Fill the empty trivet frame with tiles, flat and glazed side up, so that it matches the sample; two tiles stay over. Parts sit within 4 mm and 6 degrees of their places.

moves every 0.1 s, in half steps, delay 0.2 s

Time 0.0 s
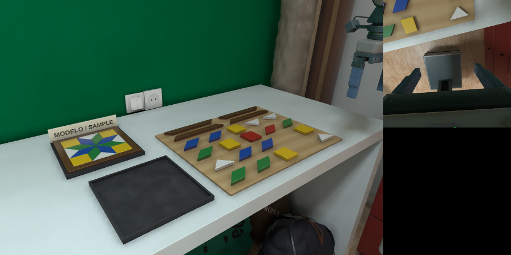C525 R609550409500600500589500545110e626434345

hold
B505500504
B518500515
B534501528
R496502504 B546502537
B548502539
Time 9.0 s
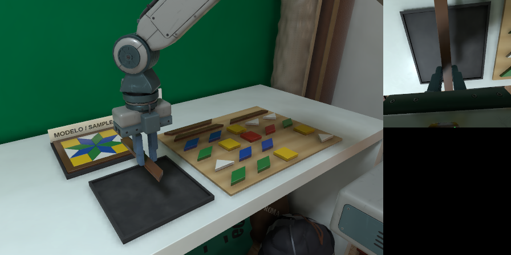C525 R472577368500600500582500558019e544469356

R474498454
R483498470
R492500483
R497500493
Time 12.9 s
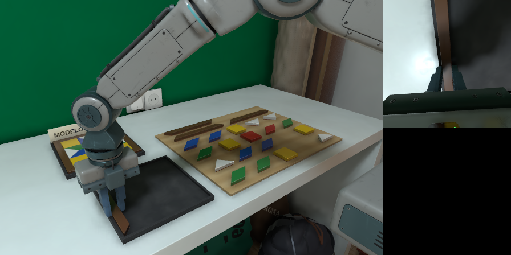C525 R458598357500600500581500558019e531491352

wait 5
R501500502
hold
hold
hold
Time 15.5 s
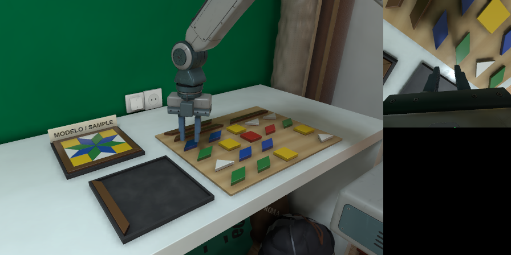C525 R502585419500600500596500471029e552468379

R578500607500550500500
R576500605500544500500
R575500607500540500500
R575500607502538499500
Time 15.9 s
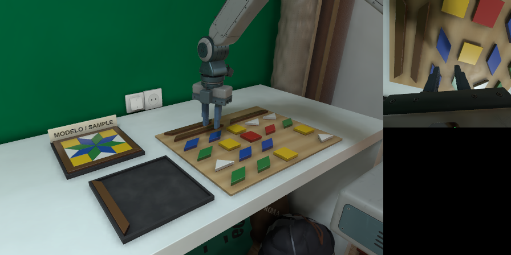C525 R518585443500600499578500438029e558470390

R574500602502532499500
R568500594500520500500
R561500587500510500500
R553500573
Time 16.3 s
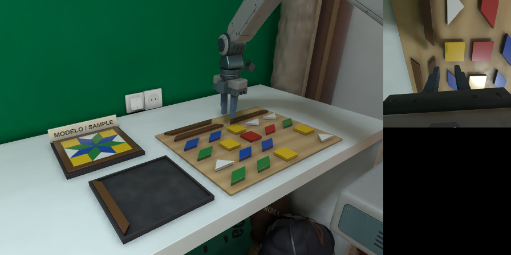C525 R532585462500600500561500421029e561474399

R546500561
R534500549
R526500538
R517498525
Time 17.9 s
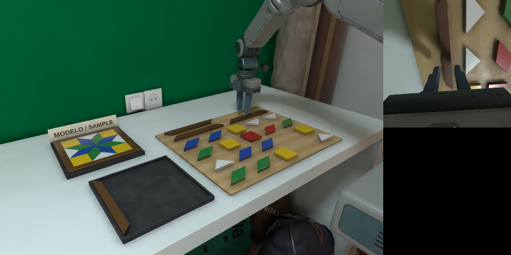C525 R548593485500600500558500418029e569486414

R500512500
R500506500501500502497
hold
R500498500500500500497
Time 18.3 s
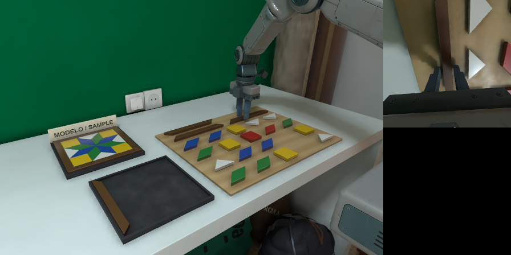C525 R548598485500600500558500418026e568489415

hold
R500500500500500500497
hold
R500498500500500500497
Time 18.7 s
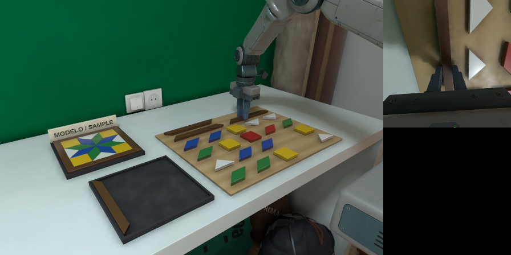C525 R548598485500600500558500418019e568489415

R502488499
R497474493
R484464467500494500500
R468464438500484500500
R454476414500470500500
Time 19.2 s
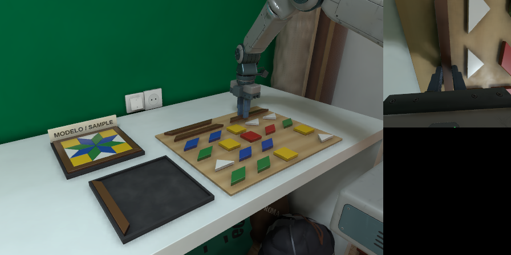C525 R547595483500600500558500418019e568485413

R448488400500458500500
R446496394499446498500
R446498394499440498500
R445500396500436500500
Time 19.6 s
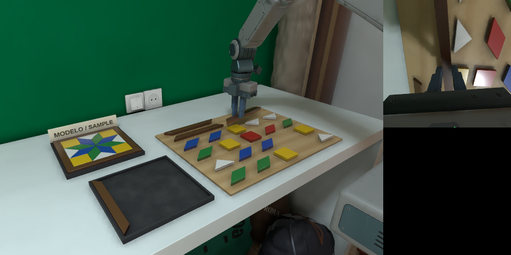C525 R537590464500600500576500436019e564474402

R446500397500434500500
R448498396499432498500
R449498398499432498500
R446500397498432501500
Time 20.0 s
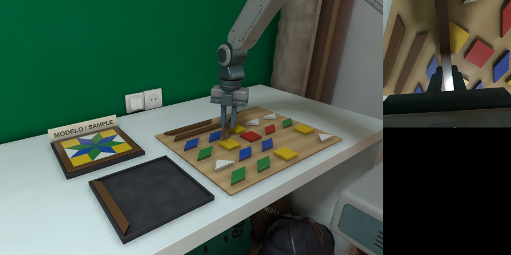C525 R527590445500600501596500473019e562469394

R446500394498434501500
R446498394500440500500
R446498394499444498500
R446500397499454498500
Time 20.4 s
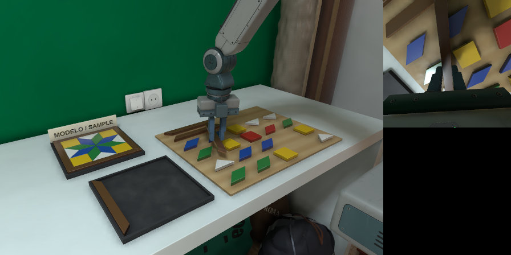C525 R516590422500600500597500523019e560464386

R449502405500464500500
R457502414500480500500
R463504428500492500500
R469506443
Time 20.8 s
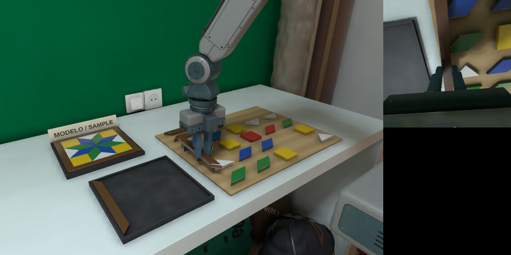C525 R504591398500600500582500557019e553464374

R477508455
R486510473
R494510487
R498506494
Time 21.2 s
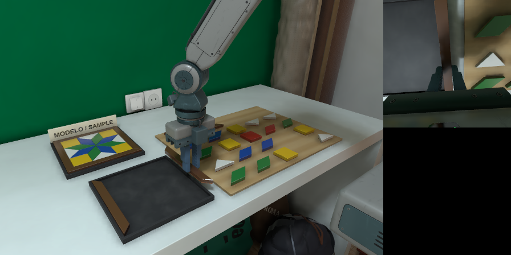C525 R498592386501600500581499558019e550465368

hold
hold
hold
R500500503
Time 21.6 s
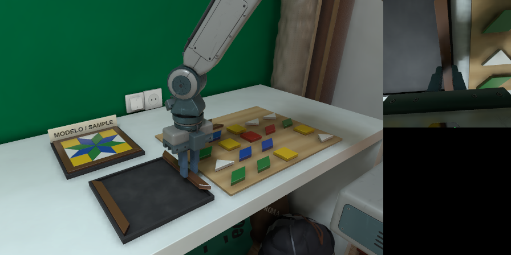C525 R497593385500600500581500558019e549466368

R497504502
R497508502
R498510501
R500510500
R500510500
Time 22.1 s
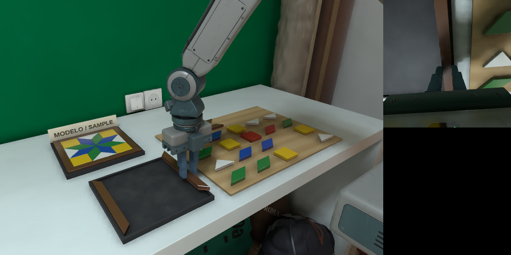C525 R497595385500600500581500558019e548467368

R500510500
R500508500
R500508500
R500508500
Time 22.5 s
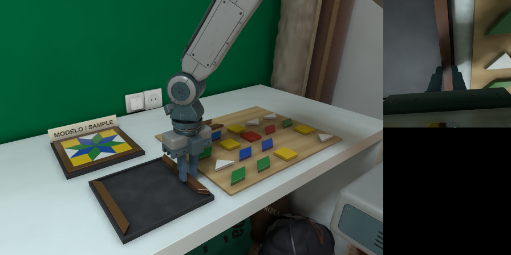C525 R497597385500600500581500558019e547468368

hold
hold
R501502502500500500505
hold
hold
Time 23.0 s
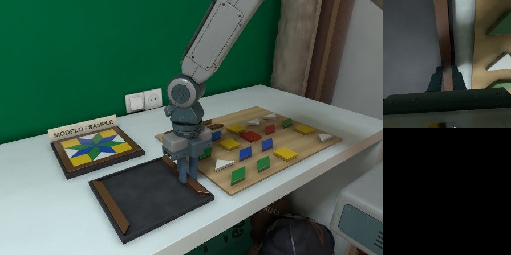C525 R497598385500600500582500558019e547469368

R500500500
hold
hold
R500488500
R501472504500498500500
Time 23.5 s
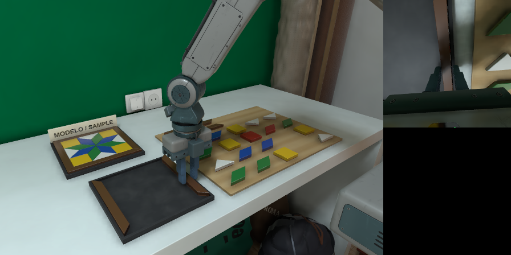C525 R497598385500600500582500558024e547469368

R503452520500490500500
R510440541500480500500
R514452568498460501500
R517470586497444500505
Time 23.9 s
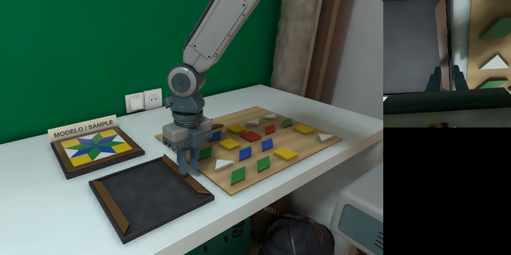C525 R498589390500600501577499564024e552464370

R517488592499436498500
R516496584500434500500
R515500580500434500500
R517500579500434500500
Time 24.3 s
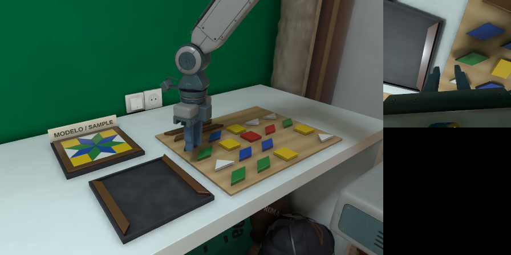C525 R501585408500600500541500591029e559465384

R516500577500432500500
R516500577500432500500
R515502580500434500500
R518502583500436500500
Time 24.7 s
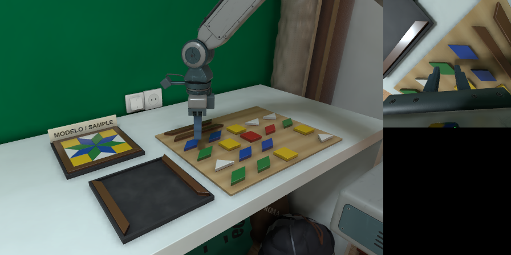C525 R504585425500600500493500600029e565469397

R517500586500442500500
R517500586500450500500
R515500580500464500500
R515500573500480500500
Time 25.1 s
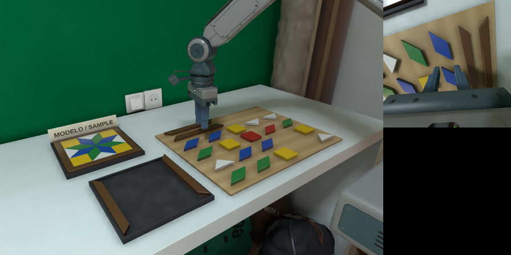C525 R508585443500600500451500587029e571476408

R510500561500492500500
R510500548
R508500532
R504500517
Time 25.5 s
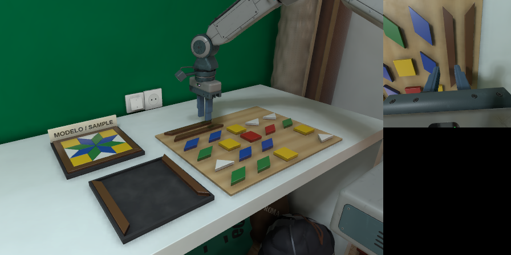C525 R510585456500600499443501582029e573482414

R499500508
R500500503
hold
hold
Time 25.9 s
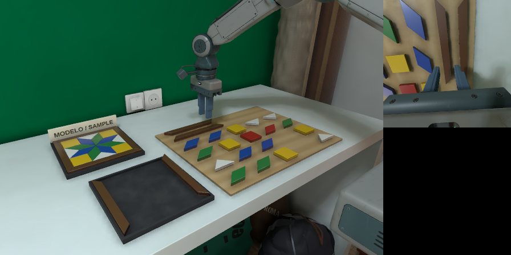C525 R510585459500600500444500583029e573483415

R502512499
R502526499500498500500
R503538498
R503544498500498500500
R502540499
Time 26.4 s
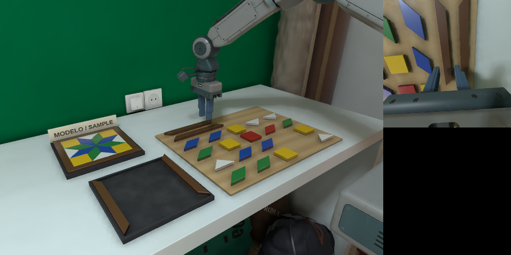C525 R511588459500600500443500582029e573484416

R499532498501498502497
R499520498
R502512499500500500497
hold
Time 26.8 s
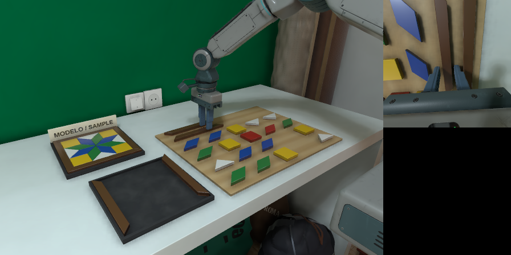C525 R511597459500600500442500581026e571489417

R500502500500500500497
hold
R500500500500500500497
hold
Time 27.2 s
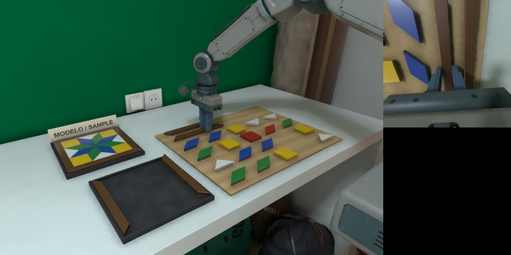C525 R511598459500600500442500582020e571490418

R500498500500500500497
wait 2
R502486499
R499474493
R493466465
R486464434
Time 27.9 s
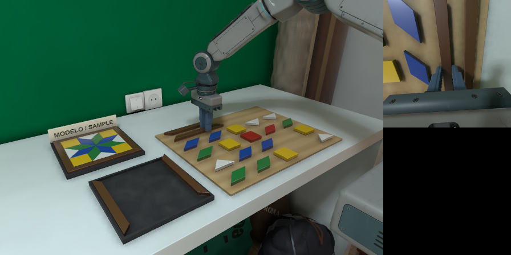C525 R511596458500600500442500582019e572488417

R481474405
R478488392
R477498385
R477498385
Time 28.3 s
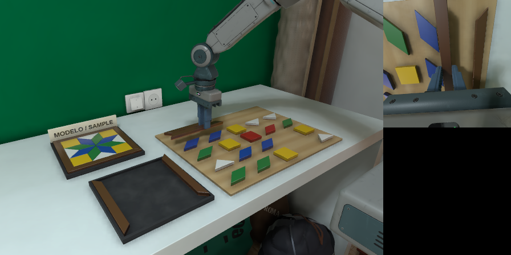C525 R509590446500600500442500582019e571479411

R479498384
R476498383
R476498383
R477500385
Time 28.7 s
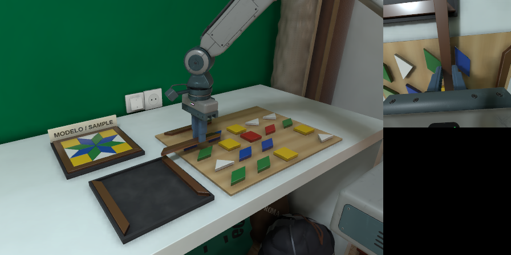C525 R503590418500600500442500582019e564470397

R477500385
R477500385
R477498388
R479500394
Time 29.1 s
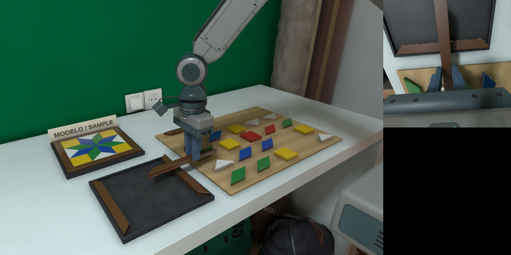C525 R498590393500600500442500582019e557467385

R482502407
R486504422
R487506439
R490508452
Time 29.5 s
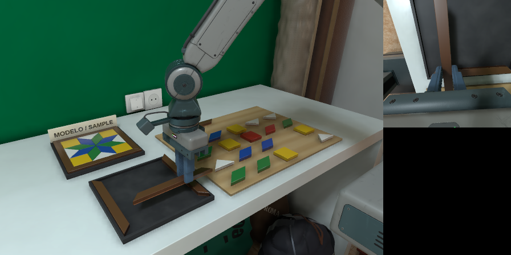C525 R494591371500600500442500582019e552466374

R495510471
R499510486
R499506496
hold
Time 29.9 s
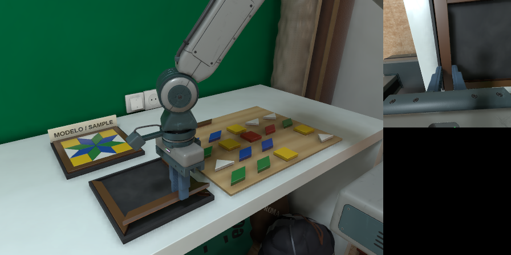C525 R493593363500600500442500582019e549467370

hold
hold
R502502499500498500500
R502504496
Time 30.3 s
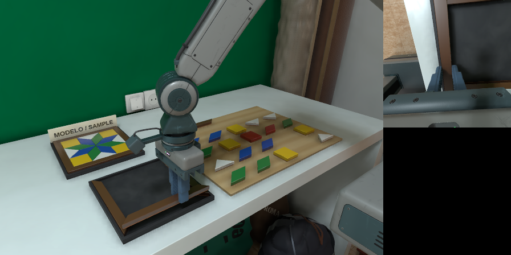C525 R493593362500600500442500582019e549467370

R502508496
R502508499
R503510500
R502508499
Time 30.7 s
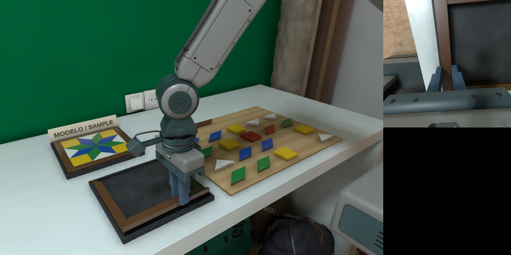C525 R493595362500600500441500581019e548468370

R500508500
R500508500
R500508500
R500506500
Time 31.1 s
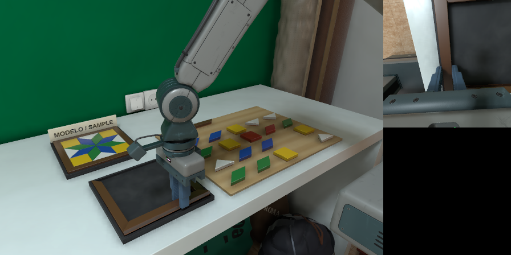C525 R493597362500600500441500581019e547469370

R500504500
hold
hold
hold
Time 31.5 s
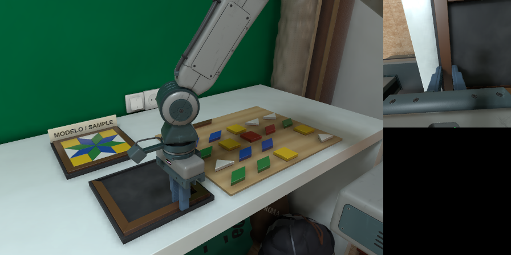C525 R493598362500600500442500581019e547470370

R500500500500500500505
hold
hold
hold
hold
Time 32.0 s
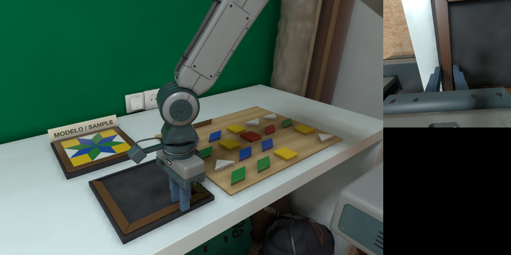C525 R493598362500600500442500581024e547470370

hold
R501486502
R502470506
R504450525
R507442551
R510454589
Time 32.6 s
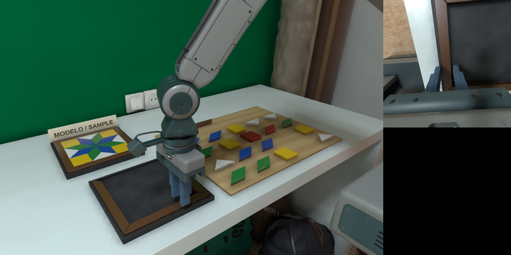C525 R493592364500600500442500581024e550466371

R514474620500500500505
R517490637
R517498640
R519500639
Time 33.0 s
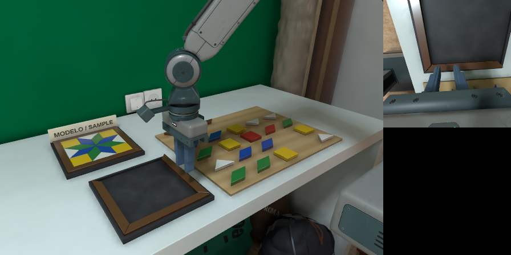C525 R495585383500600500442500581029e556464379

R516500636
R516500636500502500500
R516500638
R516500638
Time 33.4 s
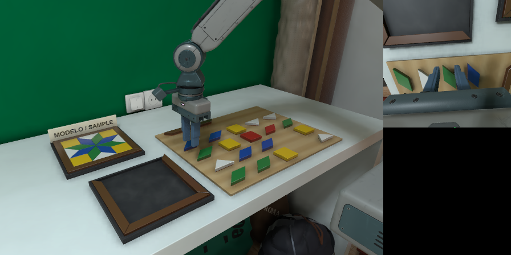C525 R499585417500600500442500581029e564470397

R516500633
R515502624
R514502614
R512500598
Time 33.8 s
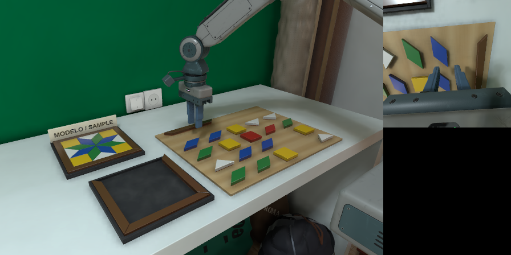C525 R502585442500600499442501582029e567477407

R511500584
R507500566
R506500552
R505500535
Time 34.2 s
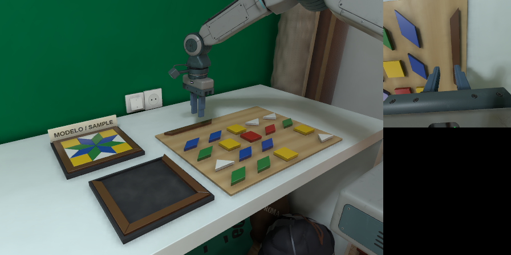C525 R504585464500600499442500582029e569490416

R502500522502502499500
R500500510
hold
hold
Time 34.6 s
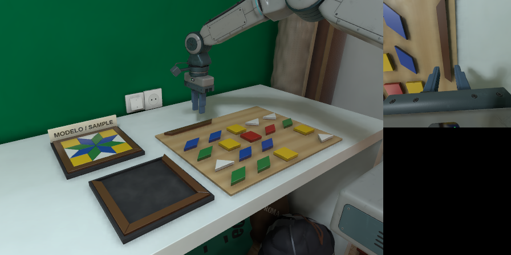C525 R505585469500600500443500582029e568494418

hold
R500512497
R499526496
R498540494500498500500
R498544494
